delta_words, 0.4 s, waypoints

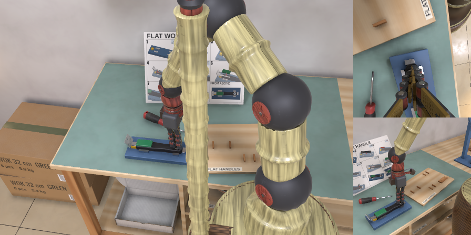R -61 1018 908, 0 100 0, -36 0 -93, 0. Camera 1080, -4 70 72, 100 6 0

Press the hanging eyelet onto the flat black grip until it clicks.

R right 1 down 10 near 1
